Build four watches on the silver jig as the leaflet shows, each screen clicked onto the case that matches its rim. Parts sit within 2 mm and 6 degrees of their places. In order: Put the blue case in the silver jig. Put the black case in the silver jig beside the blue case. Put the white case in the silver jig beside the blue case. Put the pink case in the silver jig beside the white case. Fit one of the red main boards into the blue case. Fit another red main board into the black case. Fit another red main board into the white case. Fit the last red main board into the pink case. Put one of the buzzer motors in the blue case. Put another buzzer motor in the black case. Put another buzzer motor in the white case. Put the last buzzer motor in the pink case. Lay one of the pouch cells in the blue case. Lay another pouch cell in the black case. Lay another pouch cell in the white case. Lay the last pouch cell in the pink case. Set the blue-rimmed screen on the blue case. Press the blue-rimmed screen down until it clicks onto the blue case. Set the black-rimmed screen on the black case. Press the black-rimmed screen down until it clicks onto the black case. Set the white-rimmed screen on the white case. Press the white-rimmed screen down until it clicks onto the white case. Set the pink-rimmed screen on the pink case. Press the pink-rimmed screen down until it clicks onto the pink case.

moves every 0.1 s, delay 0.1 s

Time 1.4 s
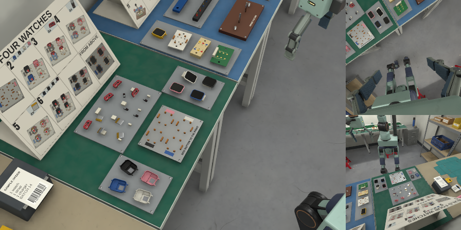C556 R581704446500600500568500573138e617609370

hold
B504500505
B516499516
B531499532
B545499545
B554499555
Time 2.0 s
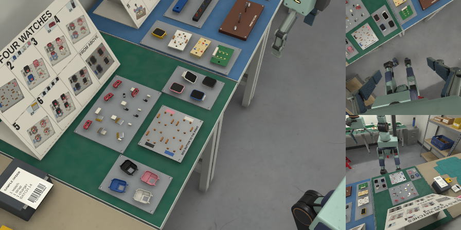C556 R565704449500600500562500579138e607609377

B557499558
B555499557
B550499551
B538499539
B523499525
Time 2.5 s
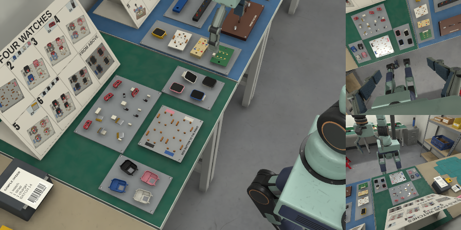C556 R526704454501600500545500589138e582609391

B508500509
hold
hold
hold
hold
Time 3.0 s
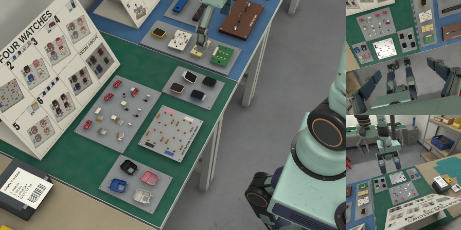C556 R524704454500600500544500590138e581609392

R499501499500500500460
R496503495500500500460
R490507490500499500460
R482514481500499500460
R475519473500498500460
R470522468500498500460
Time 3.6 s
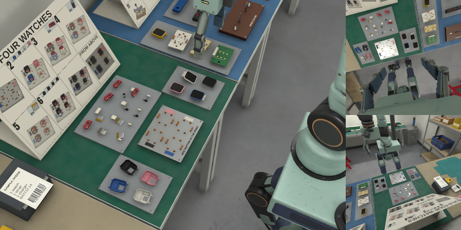C556 R518708448500600500543500590098e579609392

R468524466500498500460
R468525465500498501469
R468524466500498501500
R468524465500498501500
R467524465499497501500
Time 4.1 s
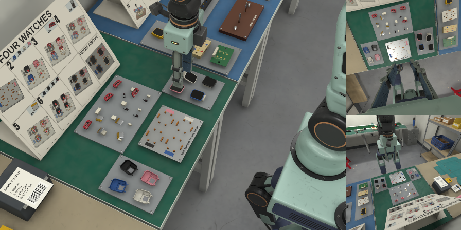C556 R502720431501600500540499592045e571610395

R468525465
R468525466500498500500
R468525466500498501500
R468525465500498501500
R469526467500498501500
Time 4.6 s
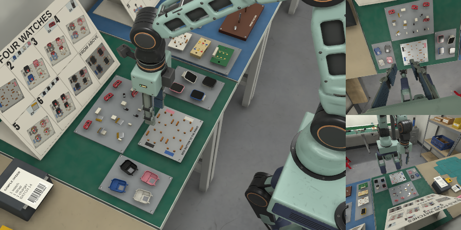C556 R485734412501600500536500593045e556615398

R469528467499497501500
R471530468
R472533469500498501500
R473537472500498501500
R476539475500498501500
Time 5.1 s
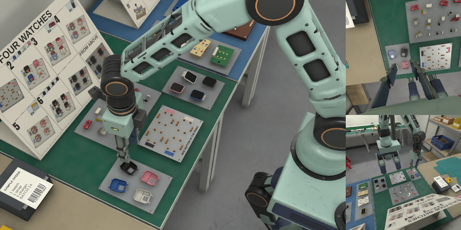C556 R467752392501600500531500595045e532628395

R483537482500498501500
R490533489500498501500
R495525496
R498517499
R500508500
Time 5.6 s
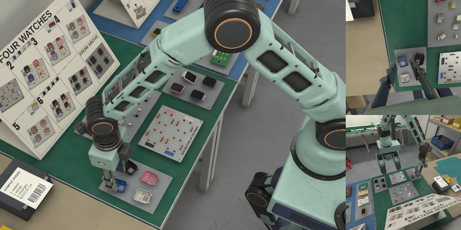C556 R461769385501600500529499596045e522637393

hold
hold
hold
hold
R500505499
R500509499
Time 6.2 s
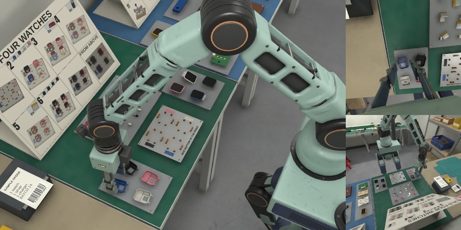C556 R461771385500600500529500596045e521638393

R500510499
R500508500
R500507500
R500505500
hold
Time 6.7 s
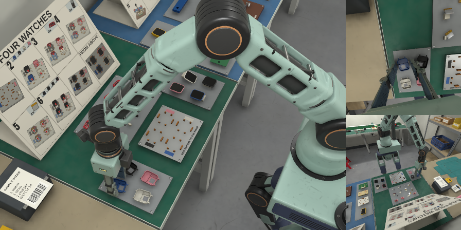C556 R461776385500600500529500596045e519640393

R500501500
hold
hold
R500499500500499500487
hold
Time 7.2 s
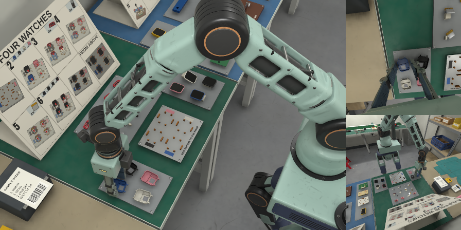C556 R461776385500600500528500596045e519640393

R500500500
hold
hold
hold
R500502500500500500511
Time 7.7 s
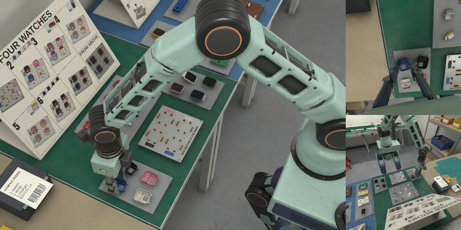C556 R461775384500600500528500596034e519640393

hold
hold
hold
hold
hold
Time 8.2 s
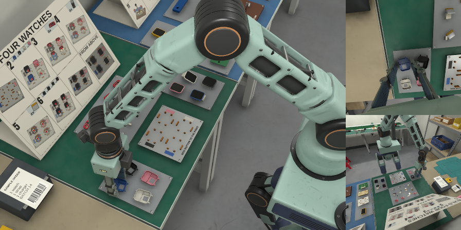C556 R461776384500600500528500596045e519640393

R500501500
hold
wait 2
R500500502500499500500
R500500503500498500500
hold
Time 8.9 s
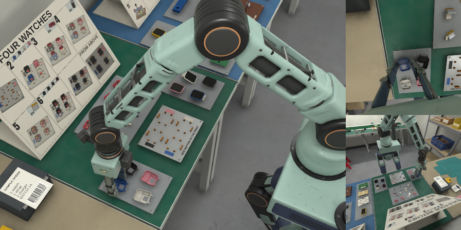C556 R461776385500600500527500596045e519640393

R500499500
hold
hold
hold
R500500500500500500487
hold
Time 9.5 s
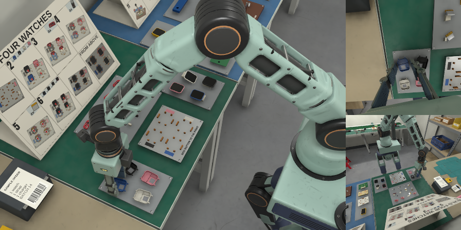C556 R461776385500600500526500596045e519640393

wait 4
R500500500500500500496
hold
hold
R500493500
R502486502
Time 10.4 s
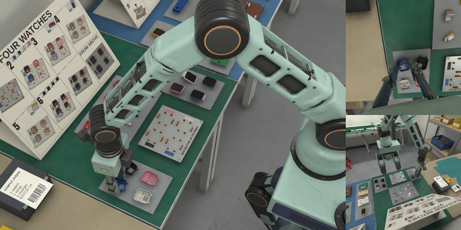C556 R461775385500600500526500596035e519640393

R513484511500502500500
R525487520499504500500
R534491528499505500500
R536496531500505500500
R538499532500505499500
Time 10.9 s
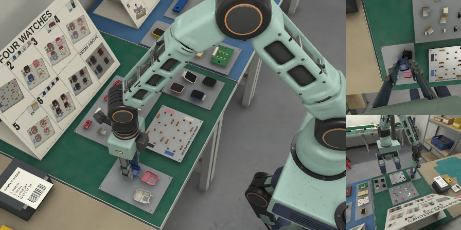C556 R474769396499600500533501595035e530630399

R539500533500505499500
R538501533500506499500
R537501532501506499500
R532502528501504499500
R527504523500503500500
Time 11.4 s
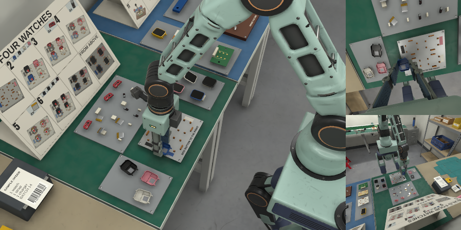C556 R494769414499600500542500591035e540625406

R518507514500503500500
R509508507
R502505502
R500502501
hold
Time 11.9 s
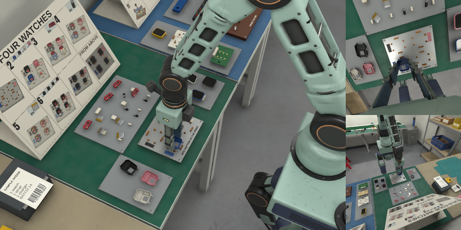C556 R499772418499600500544500590035e541625408

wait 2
R500502500
R500505500500500499500
R500506500
R500506500
hold
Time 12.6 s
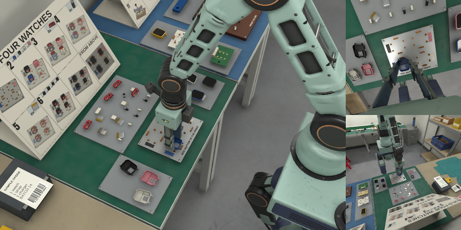C556 R499774418500600500544500590035e539626409

hold
hold
hold
R500500500500500500510
hold
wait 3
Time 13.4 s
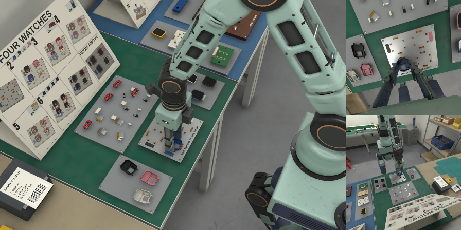C556 R499775418500600500544500590036e538627409

hold
hold
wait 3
R500494500
R497488499500501500500
R486487492500503500500
